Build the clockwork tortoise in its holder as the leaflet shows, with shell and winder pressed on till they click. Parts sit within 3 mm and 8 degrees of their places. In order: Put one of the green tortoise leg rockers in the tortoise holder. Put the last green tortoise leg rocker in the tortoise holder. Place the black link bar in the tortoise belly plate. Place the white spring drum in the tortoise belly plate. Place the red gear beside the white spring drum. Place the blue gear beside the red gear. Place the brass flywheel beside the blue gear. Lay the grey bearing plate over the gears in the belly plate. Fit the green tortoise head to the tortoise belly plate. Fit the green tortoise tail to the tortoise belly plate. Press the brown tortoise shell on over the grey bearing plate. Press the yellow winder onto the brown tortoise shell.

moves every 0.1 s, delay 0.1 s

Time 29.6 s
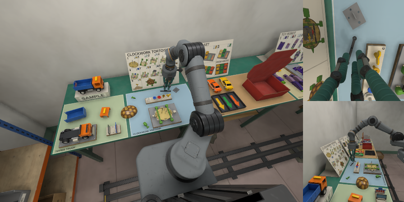C554 R530679411500600499585500447020e541574363 E487554

hold
hold
R498503500501499500503
R497507501501498500500
R497514501
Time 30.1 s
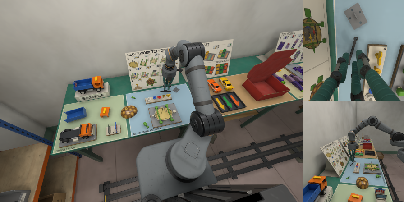C554 R530680412500600500585500447020e541574363 E487554

R498519501500499500500
R499517500
R500510500
R500504500
hold
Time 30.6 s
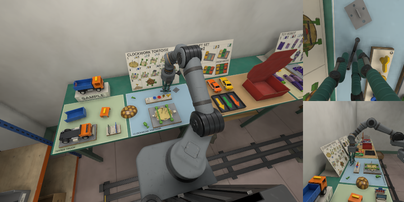C554 R529687412500600500586500449023e540578365 E487554

hold
hold
R500500500500500500477
hold
hold
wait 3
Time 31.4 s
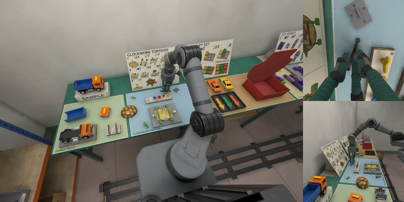C554 R529687412500600500586500448020e540579365 E487554

hold
hold
hold
hold
R500499500
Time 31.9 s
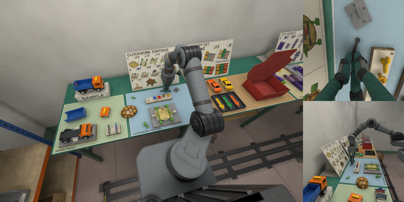C554 R529687412500600500586500449009e540579365 E487554

R500496499
R500491497
R499480489500499500500
R498468479500497500500
R496458464499496500500
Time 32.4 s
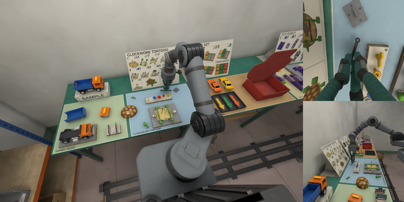C555 R529681409500600501586501449009e540575362 E487554

R495455452499495500500
R494458445499494499500
R494463442498494499500
R494475442497494500500
R494488443497494500500
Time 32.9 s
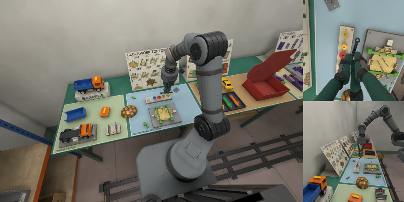C554 R526659380500600502591501460009e545551334 E487554

R494497443498493500500
R494503443498493500500
R495514448498494500500
R496525457498496500500
R497533472499497500500e491510502
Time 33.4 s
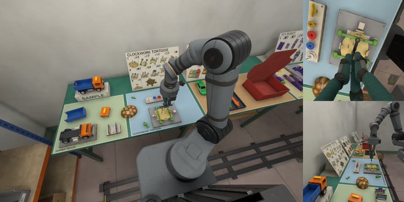C554 R523662354500600501595500469009e546545321 E487554

R498534486e487513511
R499525494
R500514499
R500505500
hold
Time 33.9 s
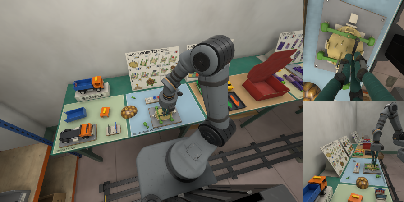C555 R522675348500600500596500471009e541550324 E487554

hold
hold
R500501500
R500502500500499500500
R500504499
R500505499500499500500
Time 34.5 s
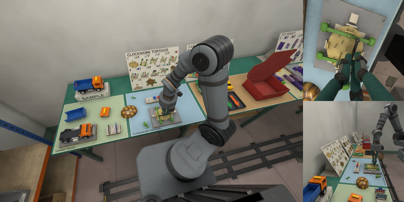C554 R522675348500600501596500472009e540550325 E487554

R500505500
R500505500
R500505500
R501505500
R501505500
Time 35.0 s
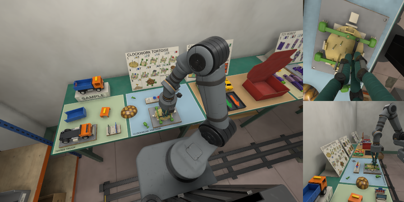C554 R522678348500600500596500473009e539552326 E487554

hold
R500500500
hold
hold
hold
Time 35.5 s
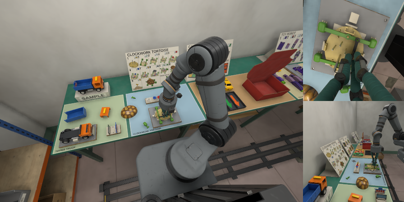C554 R522679348500600501596500472009e539552327 E487554

hold
hold
R500500500500500500510
R500500500500500500509
hold
hold
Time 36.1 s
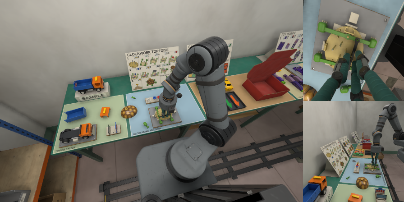C554 R522679348500600501596500473018e539552327 E487554

hold
R500497500
R500492500
R500481500
R500472500
R498468503499502500500
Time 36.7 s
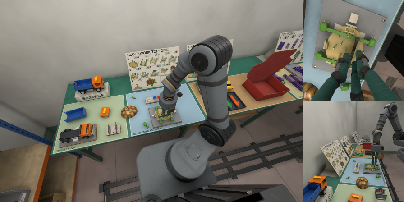C554 R522673348500600501596500473018e543548322 E487554

R495469508499505500500
R486479519500512500500
R478490530500520500500
R471498540499526499500
R467503547500530499500
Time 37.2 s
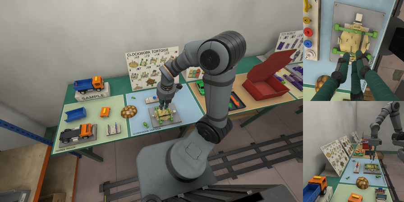C554 R517661356500600500590501456018e542546322 E487554

R466511548501531500500
R467518547501531500500
R470522543501528500500
R474523537502524500500
R483517524502516501500
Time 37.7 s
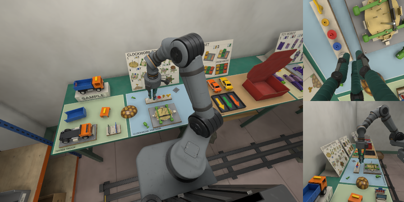C554 R500668380501600499554498416018e526558343 E487554

R492510512502508501500
R498504505
hold
hold
hold
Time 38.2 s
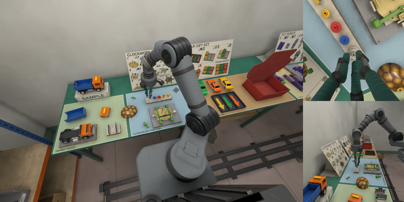C554 R495673387500600500540500408018e521563349 E487554

R498503500
R497507500
R497514501
R499519501e497514506
R500517500
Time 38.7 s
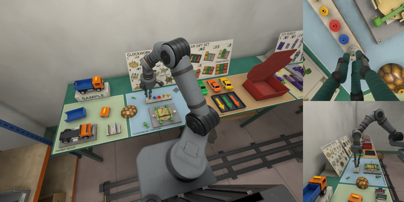C554 R494677387500600500540500408018e520566350 E487554

R500510500
R500504500
hold
hold
R500500500
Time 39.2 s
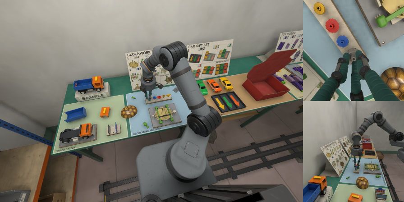C554 R494681387500600500540500408018e519568351 E487554

R500500500500500500489
hold
hold
hold
hold
hold
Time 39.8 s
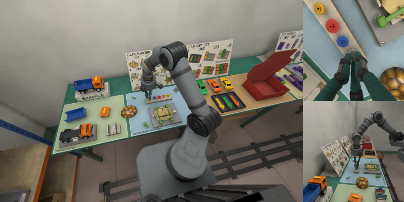C554 R494681387500600500540500408010e519568351 E487554

hold
R500497500
R500491499
R502479497
R505467492
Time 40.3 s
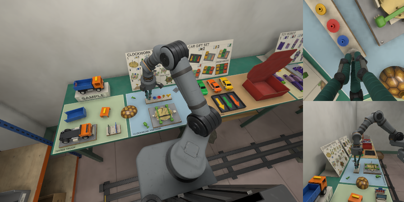C555 R495677386500600501540500408009e521565349 E487554

R513459482
R522456471
R529457462
R532463457
R533478456
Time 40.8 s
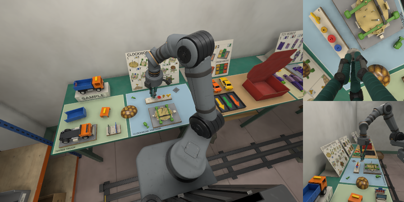C554 R504657373499600502540502408009e532552335 E487554

R531494458
R525508467
R517517477
R509516488
R503510495
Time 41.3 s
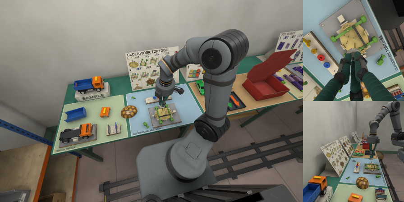C554 R517658356500600501540501408009e544545320 E487554

R501504499
hold
hold
hold
R500501500
R500503499
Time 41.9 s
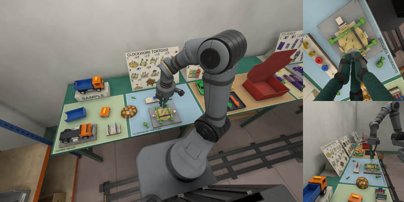C554 R518659355500600500540500408009e544545321 E487554

R500505499
R500505500
R500505500
R500505500
R500505500
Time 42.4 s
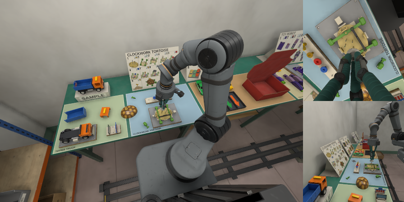C554 R518662355500600500540500408009e543546322 E487554

R500504500
R500503500
R500502500
hold
hold
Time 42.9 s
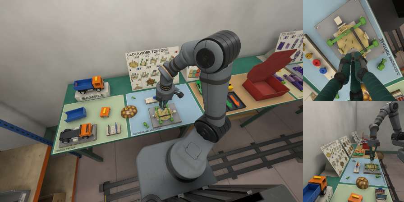C554 R518664355500600500540500408009e542546323 E487554

hold
R500503500
R500508500
R500515500
R500522500
R500525500
R500524500e492515512
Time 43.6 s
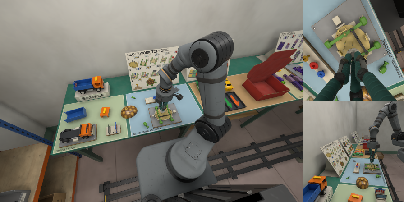C554 R518670355500600500540500408009e539549327 E487554

R500518500
R501510500
R500504500
hold
hold
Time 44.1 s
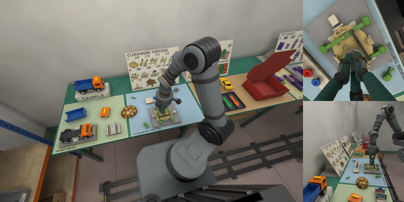C554 R518679355500600500540500408009e536554331 E487554

R500500500500500500508
hold
hold
hold
R500499500
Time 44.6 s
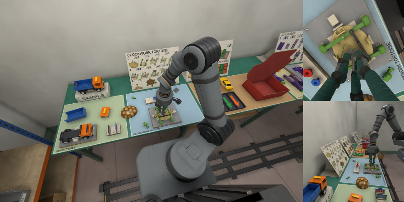C554 R518679355500600500540500408018e536554331 E487554

R500496500
R500489500
R500479500
R500472500
R500470500
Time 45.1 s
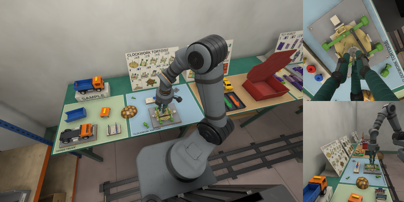C554 R518670355500600501540501408018e540550326 E487554

R500475505499496500500
R499485515499490500500
R497494527500481500500
R495501540500472500500
R495507548500467500500
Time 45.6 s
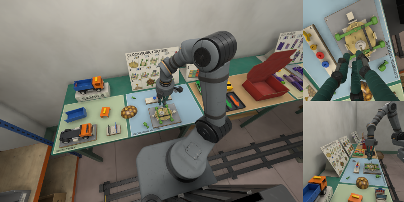C554 R517663363499600500558500419018e542548326 E487554

R495514551500464500500
R496518549501465500500
R496519544502468500500
R497516533502476500500
R498510520502486500500
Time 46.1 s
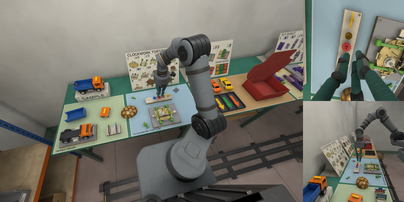C555 R515672389500600499595500470018e534561348 E487554

R499504509502494500500
R500501503
hold
R500500500500500500500
hold
hold
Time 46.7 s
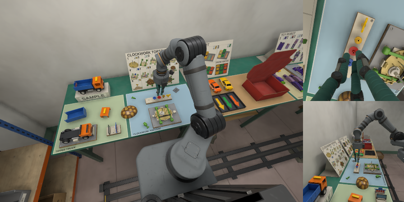C554 R515673392500600500597500475018e534562350 E487554

R500504500
R500508500
R500515499
R500520500
R500518500
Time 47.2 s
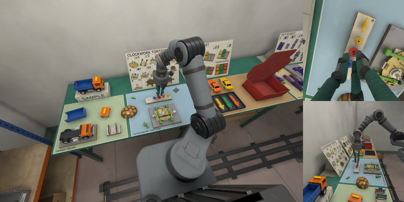C554 R515677391500600500597500475018e533565352 E487554

R500511500
hold
R501501500
hold
hold
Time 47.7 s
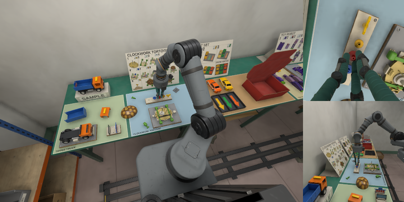C554 R515681392500600500597500475018e532566353 E487554

R500500500500500500482
hold
hold
hold
hold
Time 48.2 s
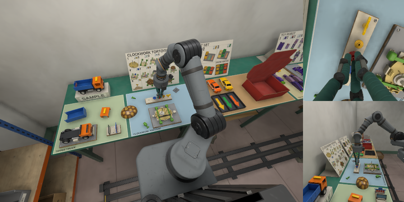C554 R515681392500600500597500475008e532566353 E487554

hold
hold
hold
R500499500
R500496500
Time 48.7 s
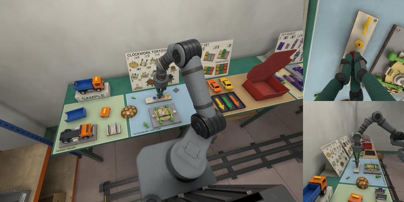C554 R515681392500600500597500475007e532566353 E487554

R500491499
R501480496
R502468491
R505459479
R508457466e518473460
